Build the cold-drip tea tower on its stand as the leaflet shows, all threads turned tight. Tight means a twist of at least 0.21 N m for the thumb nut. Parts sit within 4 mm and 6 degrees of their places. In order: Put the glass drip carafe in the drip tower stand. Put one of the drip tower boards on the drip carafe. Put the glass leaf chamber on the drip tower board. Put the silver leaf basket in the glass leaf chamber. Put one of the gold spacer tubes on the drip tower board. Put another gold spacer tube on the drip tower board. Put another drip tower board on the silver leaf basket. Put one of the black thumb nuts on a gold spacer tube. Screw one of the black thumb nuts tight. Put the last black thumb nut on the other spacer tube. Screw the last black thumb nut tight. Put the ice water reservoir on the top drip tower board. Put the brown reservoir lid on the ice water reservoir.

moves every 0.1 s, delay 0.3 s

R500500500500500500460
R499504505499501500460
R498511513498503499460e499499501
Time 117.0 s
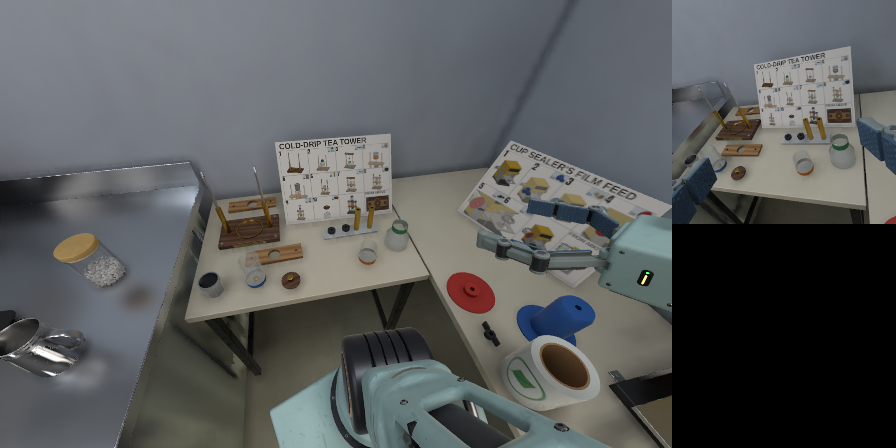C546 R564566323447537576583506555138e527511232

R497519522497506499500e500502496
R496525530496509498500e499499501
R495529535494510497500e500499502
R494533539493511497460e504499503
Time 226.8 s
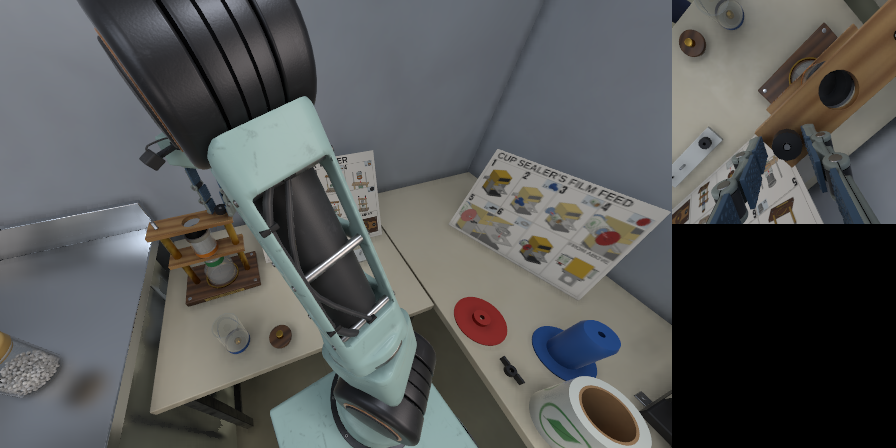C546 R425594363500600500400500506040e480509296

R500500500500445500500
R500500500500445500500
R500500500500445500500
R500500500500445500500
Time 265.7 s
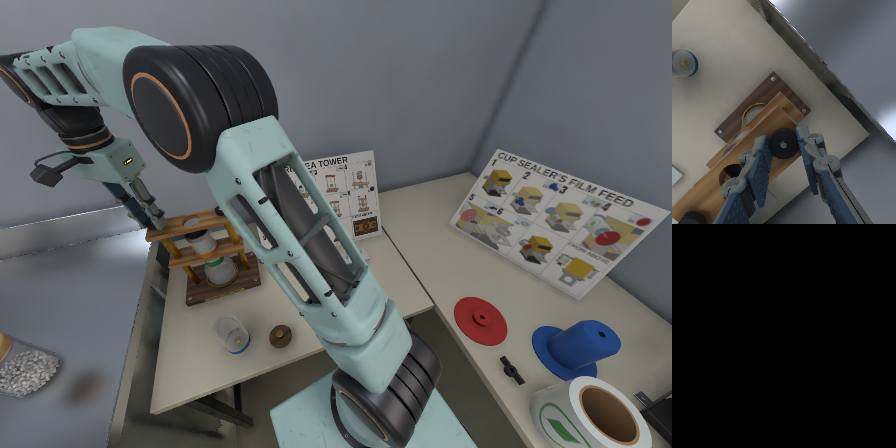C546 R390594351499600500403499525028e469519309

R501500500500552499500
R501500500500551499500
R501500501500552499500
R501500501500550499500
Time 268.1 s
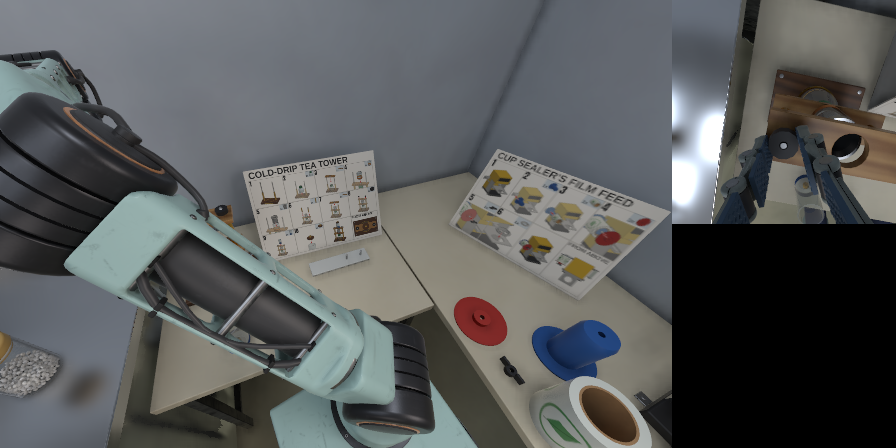C546 R390594350499600499568501574028e452524288

R501500503501473499500
R500500500500454500500
R500500500500446501500
R500499500500445500500
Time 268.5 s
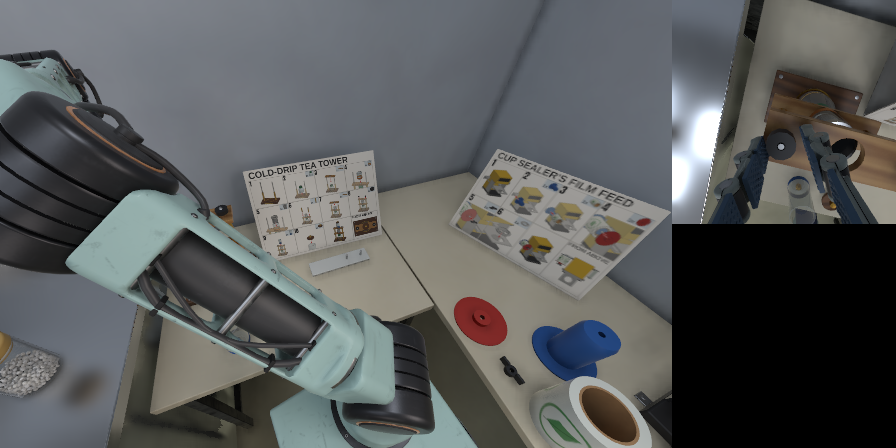C546 R391594350500600500559500581040e452524288

R500500500500444500500
R500500500499445500500
R500500500499446500500
R499500500500445500500
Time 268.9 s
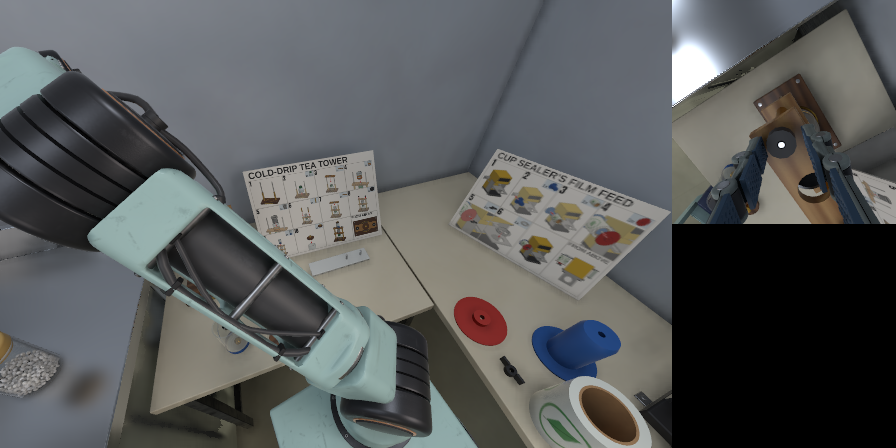C546 R391594351500600500482500598040e455522291

R500500499500444500500
R501500499499445500500e505498505
R500500500499445500500
R499500500499445500500
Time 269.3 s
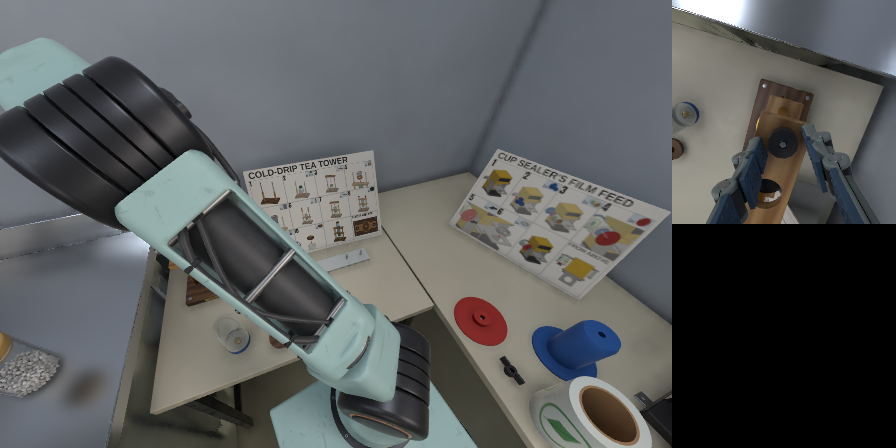C546 R391594351500600500415500553041e458521295

R500500500500445500500
R500500500500445500500
R500500500499445500500
R500500500499445500500
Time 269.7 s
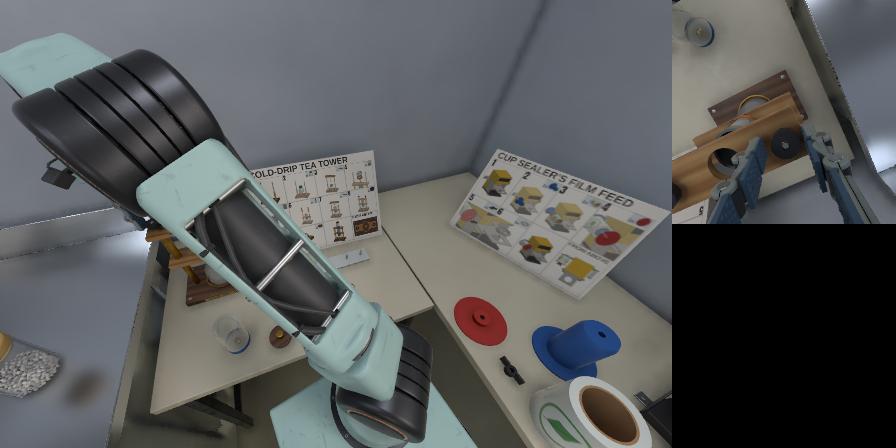C546 R391594351501600500404501473040e460520297

R500500500499445500500
R500500500500446500500
R500500500500445500500
R500500500499445500500
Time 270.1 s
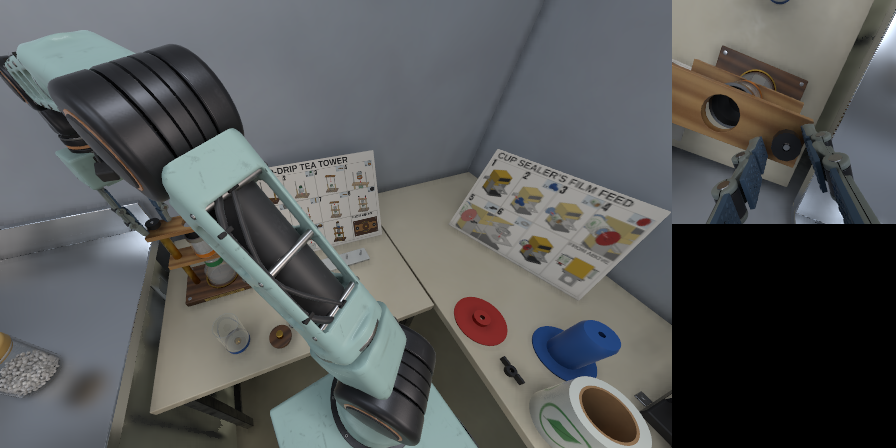C546 R391594350500600500455500411041e463519301

R500500500499444500500e503500505
R500500500499445500500
R500500499500445500500
R500500501500445500500
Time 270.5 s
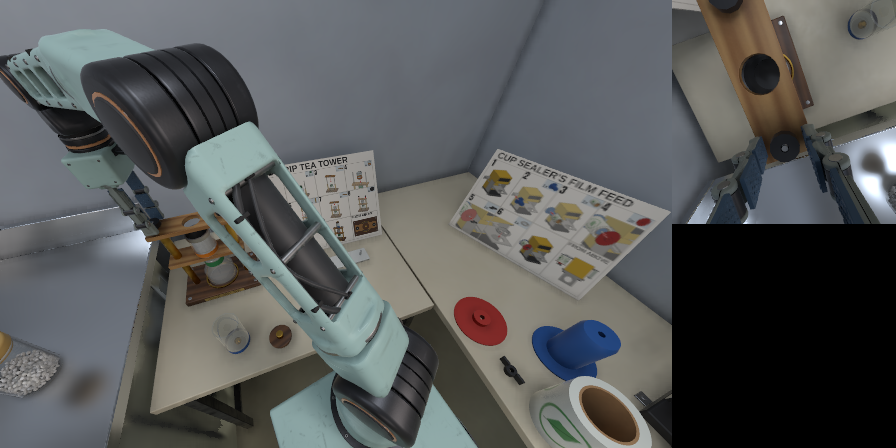C546 R391594351500600500536500407041e465519304

R500500500499444500500
R500500500499446500500
R500500500500446500500
R500500500500445500500
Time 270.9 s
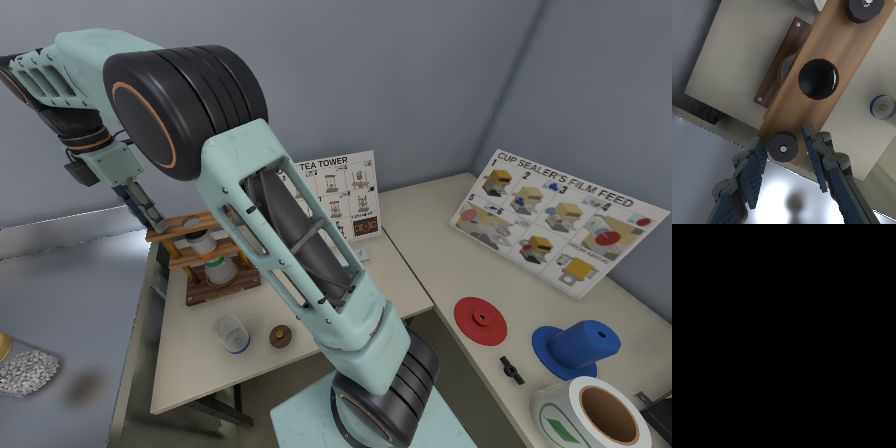C546 R391594350500600500594500465040e467519307

R500500500499445500500
R500500500499448500500
R500500500500461501500
R500501499500475500500
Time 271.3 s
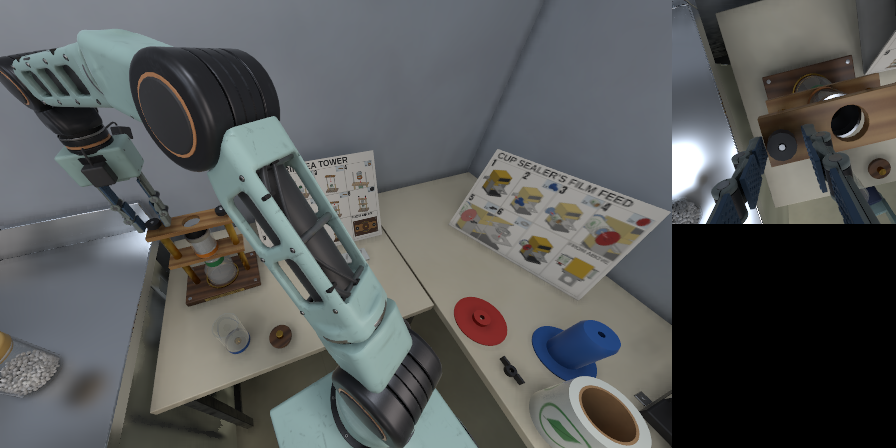C546 R391594351501600500589499546040e469520311

R500501499500482500500e504503510
R499501499499483500500e510510525
R500501500499483500500e513517537
R500500501500483500500e513524542
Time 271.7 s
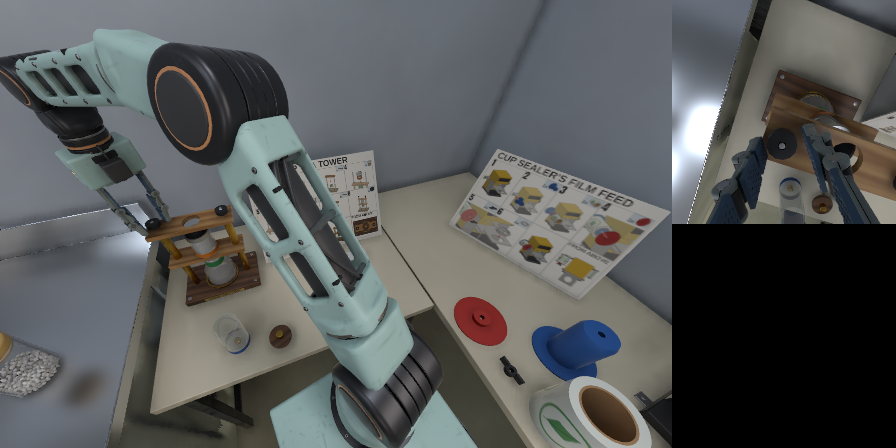C546 R391595350500600500554499584041e471520314

R499498500500488500500e510522533
R499498500500495501500
hold
hold
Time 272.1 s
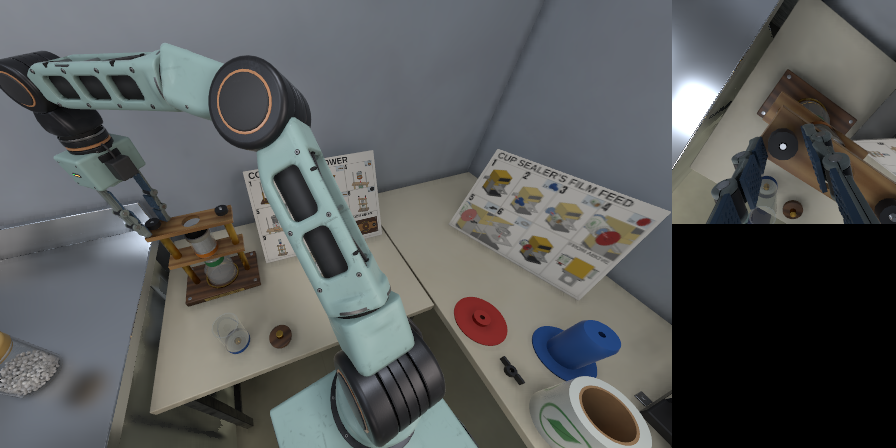C546 R391595350501600500531500595041e476527327

hold
R500500500500502500480
R500500500500508500500
R500500500500526500500
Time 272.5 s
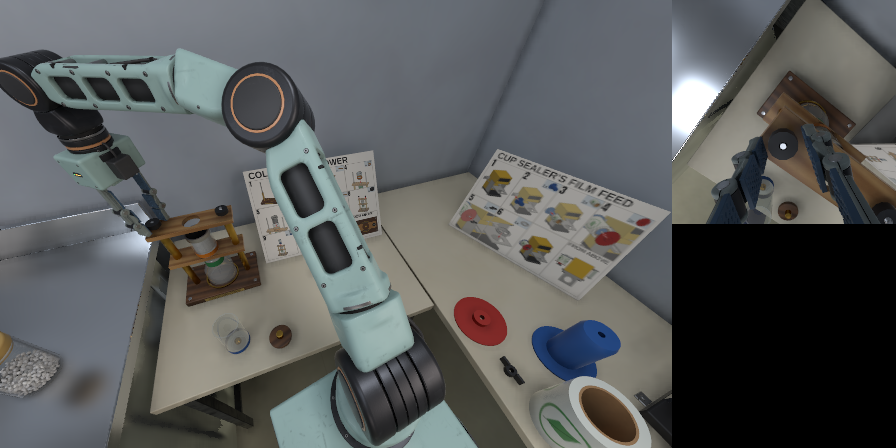C546 R391595351500600500529500596041e477529331

R500500500500545500500
R500500501501553500500
R500500501501556500500e497495491
R500500501501556500500
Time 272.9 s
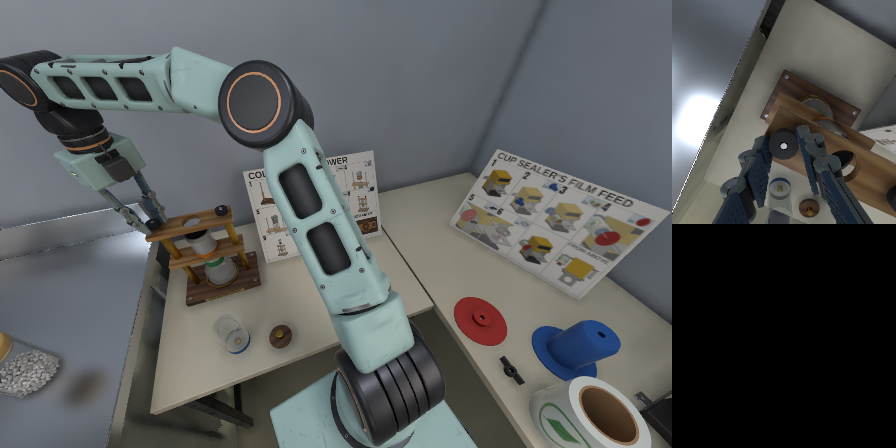C546 R391595350500600500553500585029e477529330

R500500501501556500500
R501500501501555500500
R501500501501555500500
R501500501501555500500
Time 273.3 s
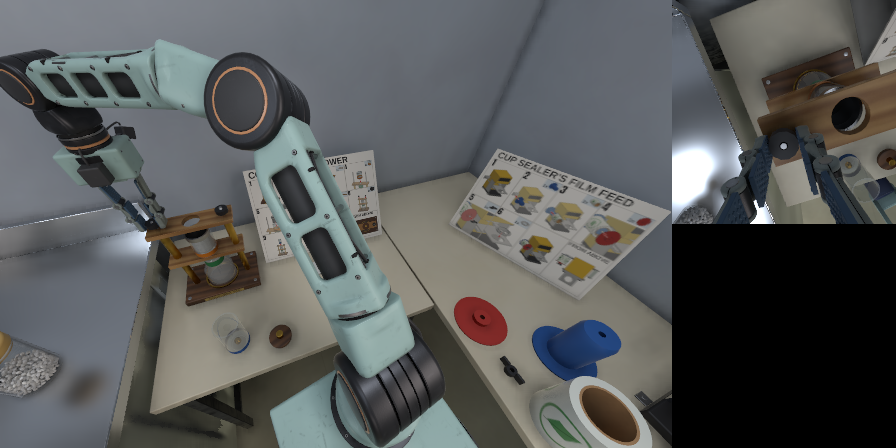C546 R390594350500600500599500517028e476526326

R501500501501555499500
R502500501501555499500
R502500501501556500500
R502500501500555500500
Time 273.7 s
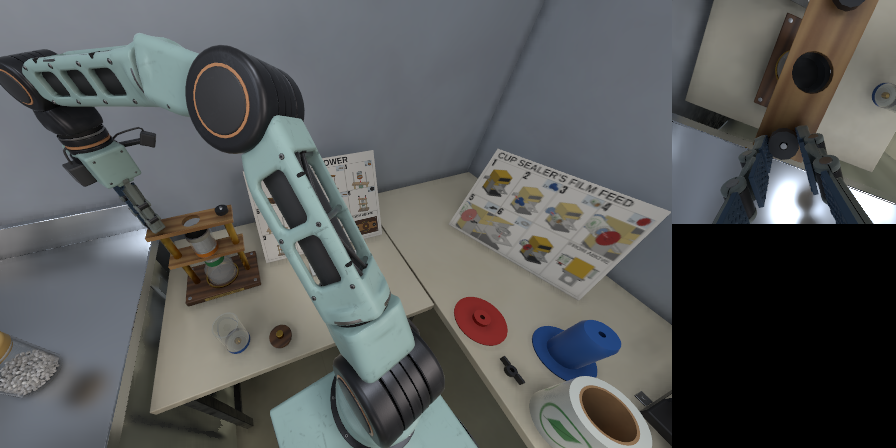C546 R390594350500600500579500438028e474523321

R502500501500555499500
R502500501501556499500e497497494
R502500501501556499500
R502500500501555499500
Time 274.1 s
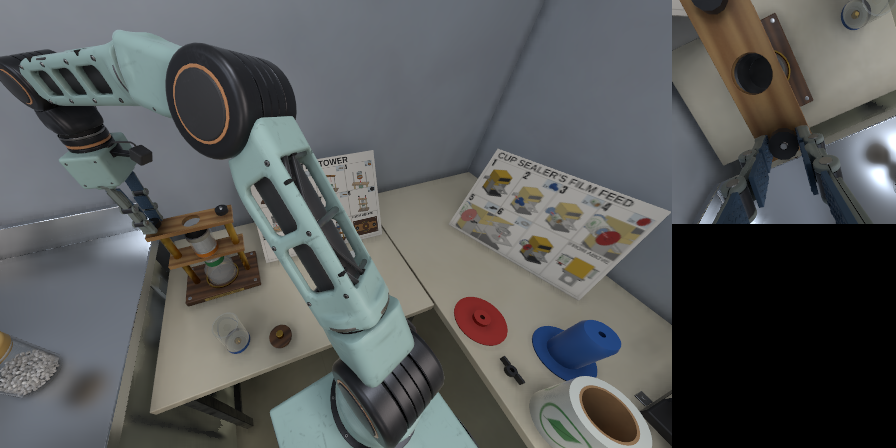C546 R390594350499600499508500400028e472521317

R502500500501556499500
R502500500500555500500
R502500500500554500500
R502500500501555499500
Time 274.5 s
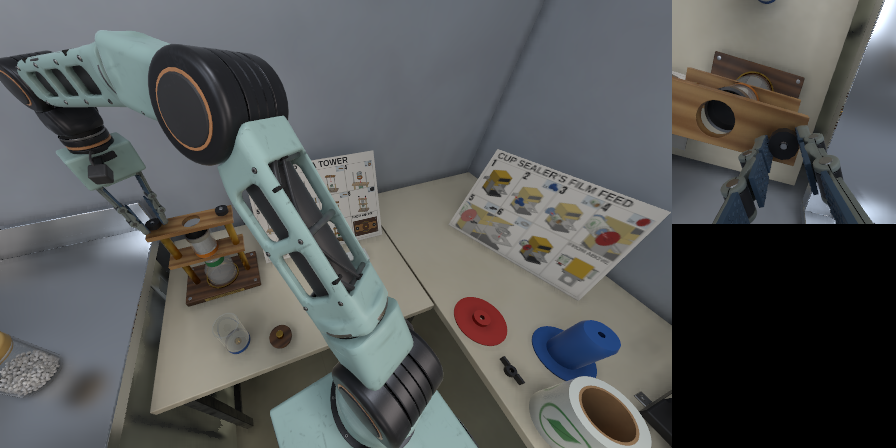C546 R390595350500600500430500428028e471520314

R502500500501556499500
R502500500500554499500
R502500500500555499500
R501500500501555499500
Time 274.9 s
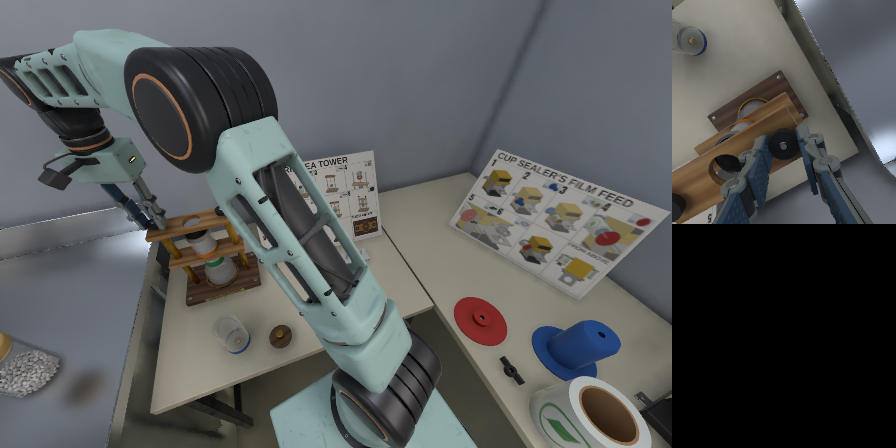C546 R390595351500600500400500503028e469519310

R501500500501556499500
R501500500500555499500
R501499500500555500500
R501499501501555500500
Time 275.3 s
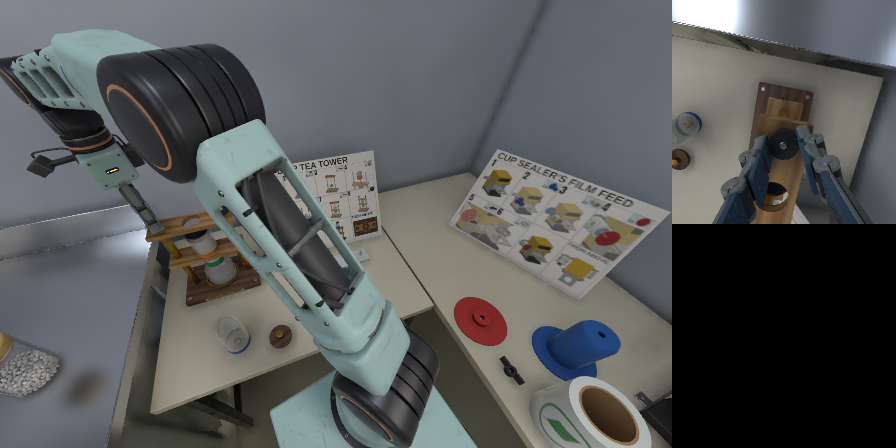C546 R390595350500600500435500576028e467519306

R501499501501553499500
R501499501501539499500
R501499501501524500500
R501500501501517500500e496501494
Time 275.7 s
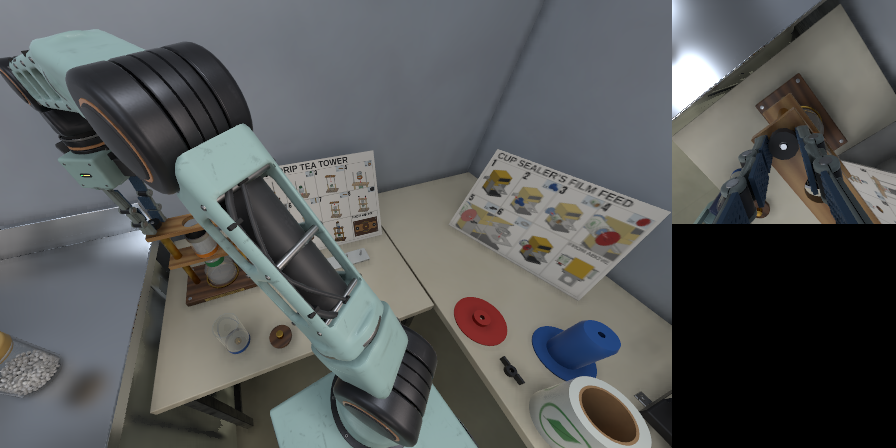C546 R391595350500600500512500599028e465519303

R501501502500516499500e486505483
R502501502500517499500e477509473
R502501502501517499500e473513469
R501500502501514499500e474516472
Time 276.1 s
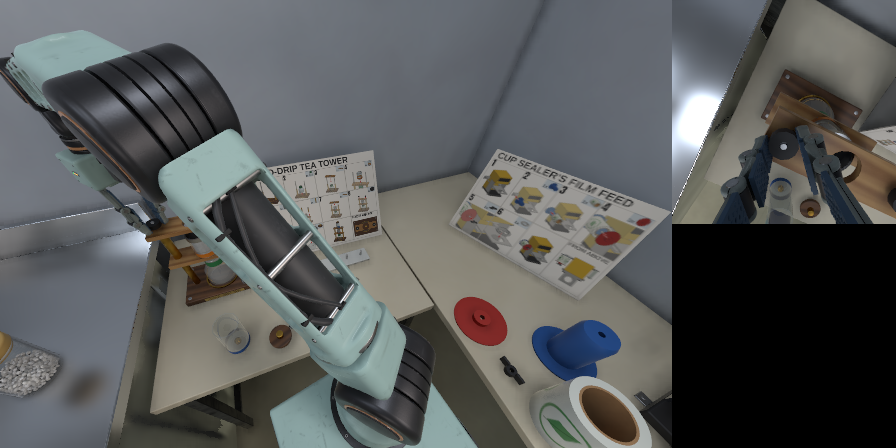C546 R390595350500600499548501588028e463519300

R501499502501507499490
hold
hold
R501499502501500500500
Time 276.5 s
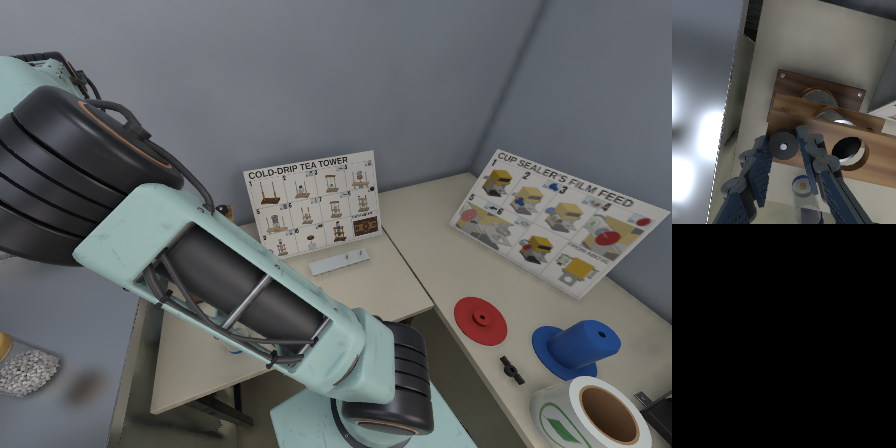C546 R391595350500600499566501575028e453524289

hold
hold
R500500500500500500500
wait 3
R501499501501497500512
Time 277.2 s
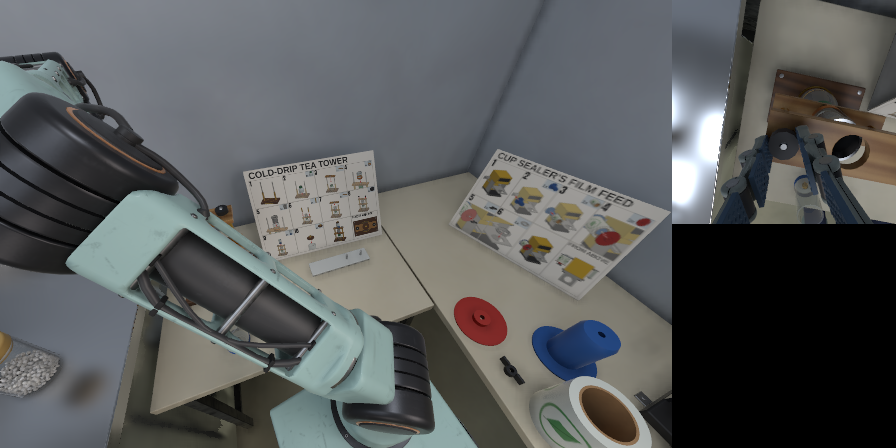C546 R390595350500600499567501574028e452525288

R501499502501491500500
R501499502500473500500
R501500501500455500500
R500500500500447500500
R500500499500445500500
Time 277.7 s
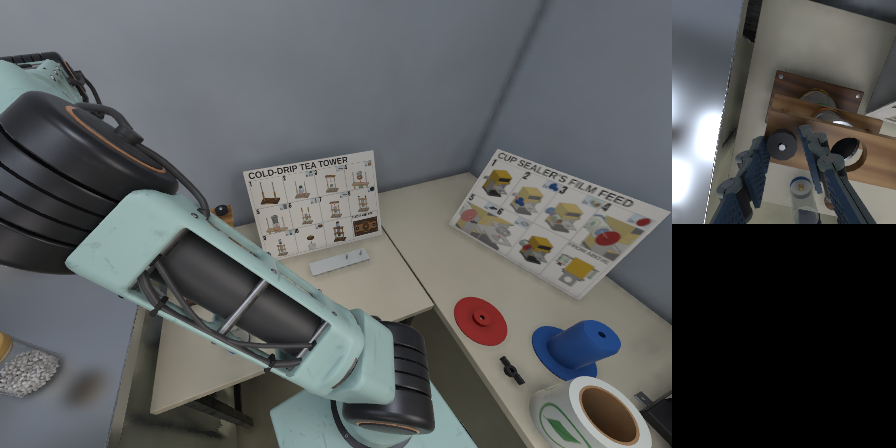C546 R391595350500600500563500578039e452524288

R500500500500445500500
R500500500500445500500
R500500500499445500500
R500500500499445500500
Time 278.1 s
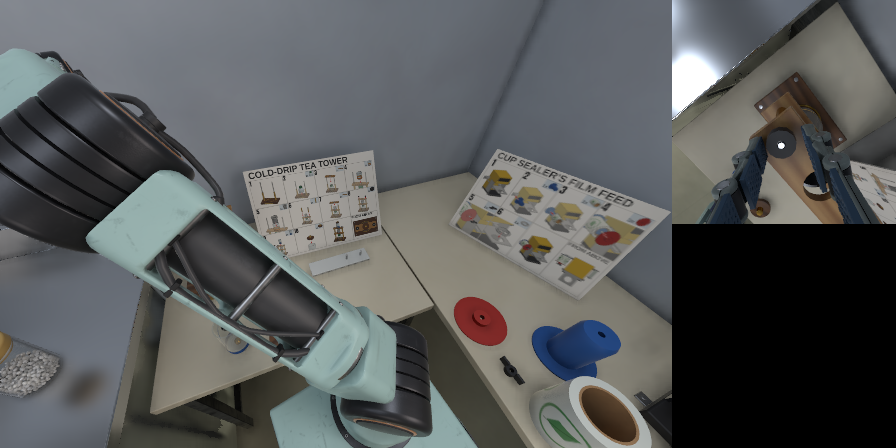C546 R391595351500600500493500600040e455522291

R500499500499444500500
R500500499500445500500
R500500500500446501500e504498504
R500500500499445500500
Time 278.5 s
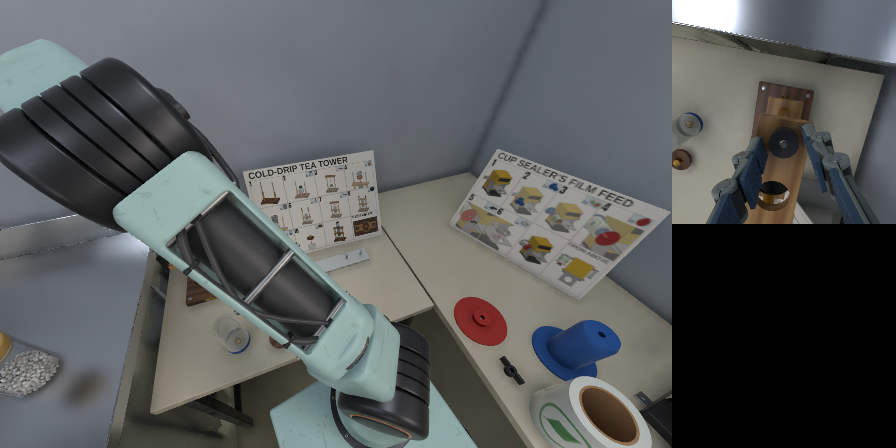C546 R391595351500600500421500562040e458521295

R500500500499445500500
R500500500500444500500
R500500500500445500500
R499500500499446500500
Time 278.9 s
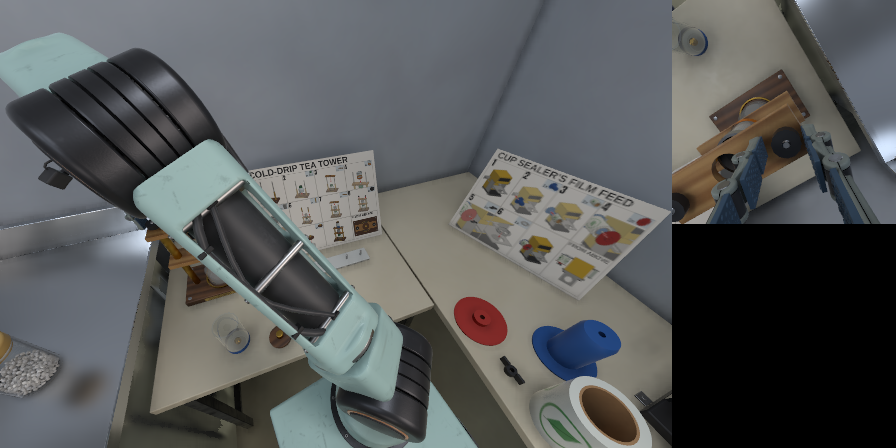C546 R391594351500600500401500484040e460520297

R500500500499445500500
R500500500500444500500
R500500500500445500500
R500501500499446500500
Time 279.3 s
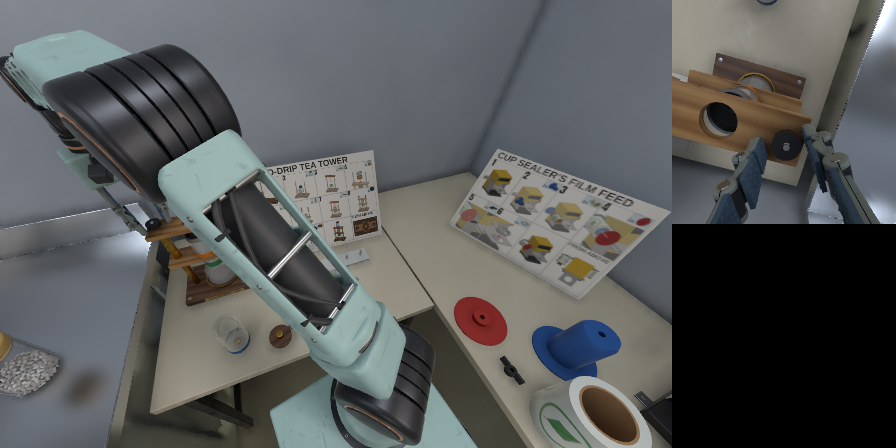C546 R391595351500600500446500416040e463519301

R500500500499445500500
R500500500500444500500
R500500500500446500500
R500500500499445500500
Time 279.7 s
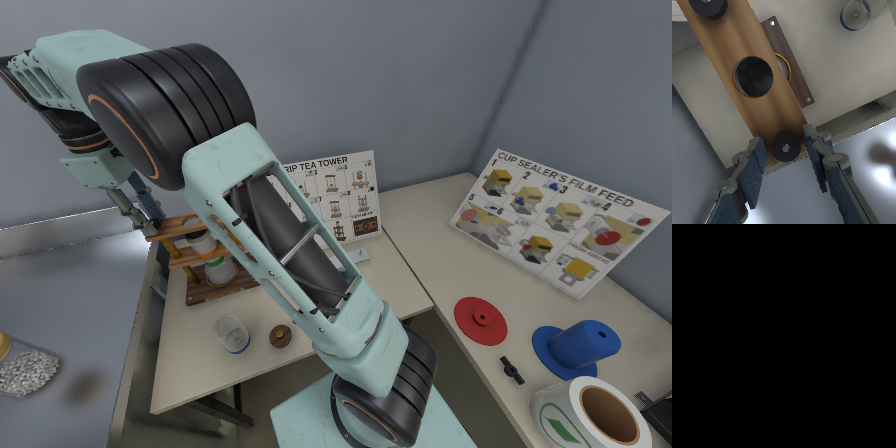C546 R391595351500600500526500403040e465519304

R500500500499445500500e503500505
R500500500500445500500
R500500499500445500500
R500500500499445500500
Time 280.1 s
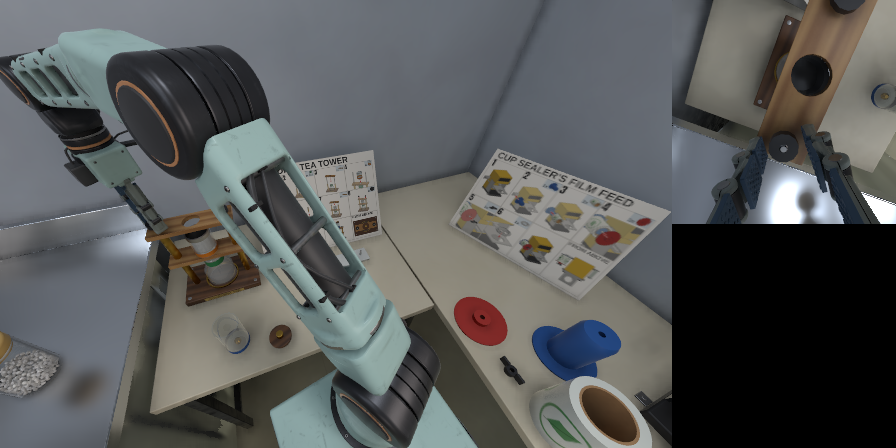C546 R391595351500600500589500455040e468519308

R500500500499445500500
R500500500500448500500
R500500500500462500500
R500500500499475500500
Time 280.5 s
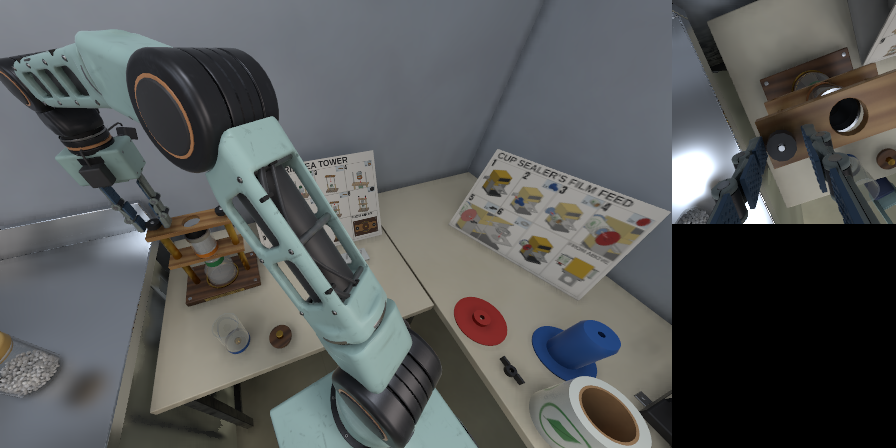C546 R391595351501600500593499536040e469520311

R500501500499482500500e505503511
R500501499500483500500e511509524
R500501499500483500500e514516536
R499500500500483500500e514524541
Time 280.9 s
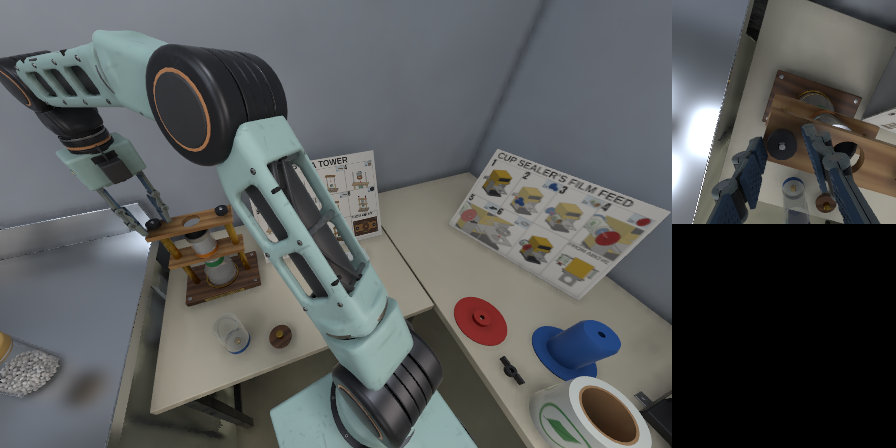C546 R391595351501600500557500582040e471520314

R499498501500487501500e510521533
hold
hold
hold
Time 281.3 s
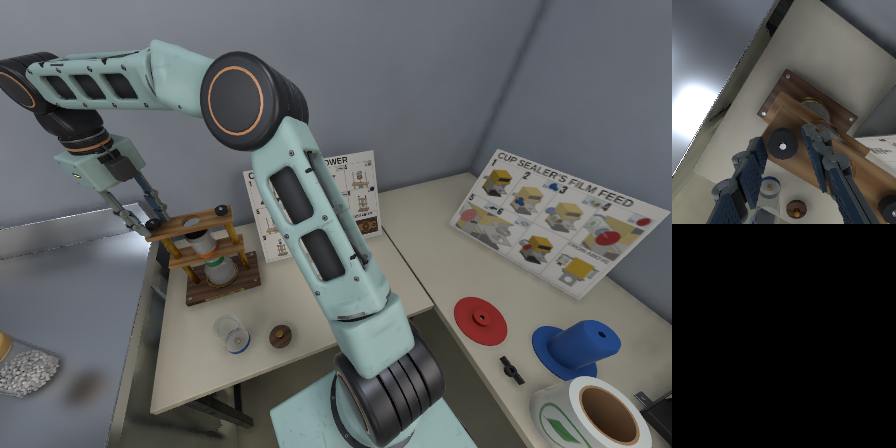C546 R391595350501600500533499594040e476527327

hold
R500500500500502500480
R500500500500508500500
R500500499500526500500
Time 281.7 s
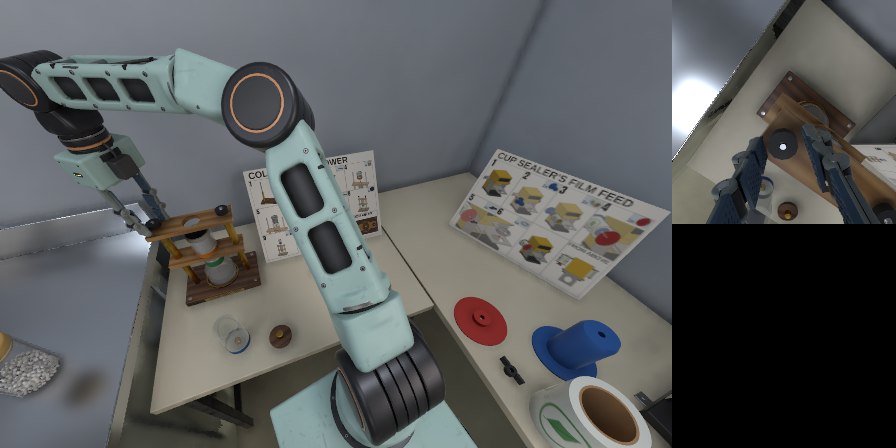C546 R391595351500600500529500596040e477529331

R500500500500545500500
R500500501500554500500
R500500501501555500500e498495492
R500500501501555500500
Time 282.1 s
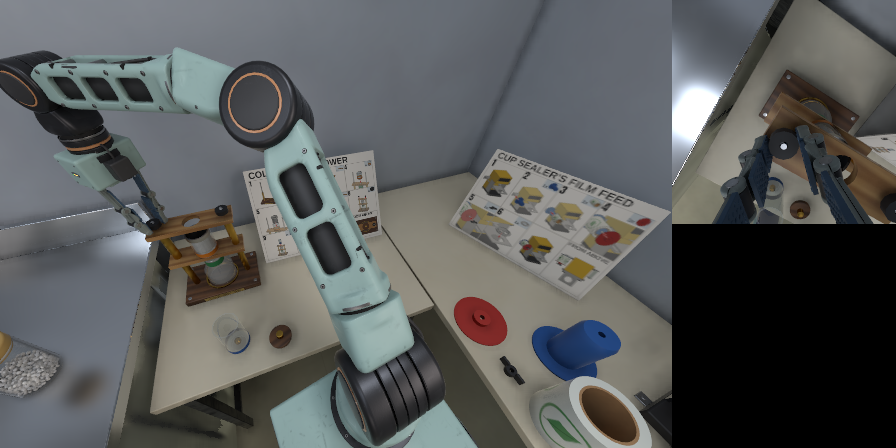C546 R391595350500600500546500589028e477529330

R501500501501554500490
R501500501501555500500
R501500502501555500500
R501500502501556500500
